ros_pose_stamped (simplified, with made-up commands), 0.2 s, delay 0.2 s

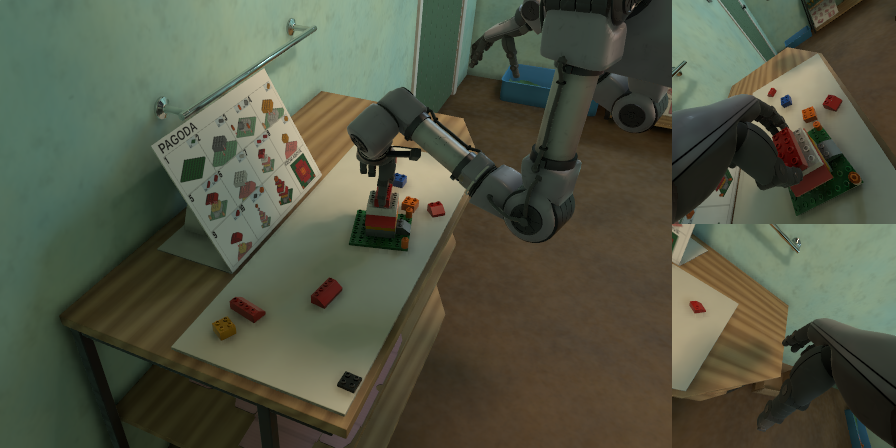R 402 -303 993, 1 -10 -100, 100 1 1, 96, tips 15 -12 123, 26 105 124, 5 106 125, -16 106 122, -40 102 103. L 381 190 873, -2 -1 -100, -49 87 0, 57, tips 15 -12 124, 24 -84 125, 5 -84 125, -12 -43 55, -28 -40 51. Base. Camera -239 1089 1583, 52 -62 -59, -77 -64 0
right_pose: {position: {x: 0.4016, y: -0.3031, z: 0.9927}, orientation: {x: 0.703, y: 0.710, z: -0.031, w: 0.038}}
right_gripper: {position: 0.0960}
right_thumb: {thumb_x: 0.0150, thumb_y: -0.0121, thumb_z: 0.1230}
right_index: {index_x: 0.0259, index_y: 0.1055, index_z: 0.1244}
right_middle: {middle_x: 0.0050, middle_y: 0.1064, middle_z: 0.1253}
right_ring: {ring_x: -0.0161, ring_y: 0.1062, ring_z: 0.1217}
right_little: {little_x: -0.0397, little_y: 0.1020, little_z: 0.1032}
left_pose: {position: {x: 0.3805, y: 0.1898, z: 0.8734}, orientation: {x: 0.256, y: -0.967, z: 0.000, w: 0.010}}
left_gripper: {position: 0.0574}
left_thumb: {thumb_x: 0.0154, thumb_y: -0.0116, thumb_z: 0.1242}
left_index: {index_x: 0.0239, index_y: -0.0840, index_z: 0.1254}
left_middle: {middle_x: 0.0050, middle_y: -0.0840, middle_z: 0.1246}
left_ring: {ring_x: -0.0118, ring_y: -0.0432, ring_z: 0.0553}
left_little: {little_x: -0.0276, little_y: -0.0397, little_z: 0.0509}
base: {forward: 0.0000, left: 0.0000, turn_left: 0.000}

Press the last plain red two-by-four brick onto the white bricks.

right_pose: {position: {x: 0.4008, y: -0.3032, z: 0.9925}, orientation: {x: 0.703, y: 0.710, z: -0.032, w: 0.037}}
right_thumb: {thumb_x: 0.0150, thumb_y: -0.0120, thumb_z: 0.1231}
right_index: {index_x: 0.0259, index_y: 0.1054, index_z: 0.1244}
right_ring: {ring_x: -0.0161, ring_y: 0.1062, ring_z: 0.1218}
left_pose: {position: {x: 0.3767, y: 0.1900, z: 0.8614}, orientation: {x: 0.256, y: -0.967, z: -0.002, w: 0.014}}
left_gripper: {position: 0.0429}
left_thumb: {thumb_x: 0.0176, thumb_y: -0.0376, thumb_z: 0.1192}
left_index: {index_x: 0.0229, index_y: -0.0705, index_z: 0.1243}
left_middle: {middle_x: 0.0050, middle_y: -0.0716, middle_z: 0.1222}
left_ring: {ring_x: -0.0116, ring_y: -0.0428, ring_z: 0.0556}
left_little: {little_x: -0.0274, little_y: -0.0398, little_z: 0.0508}
base: {forward: 0.0000, left: 0.0001, turn_left: 0.000}
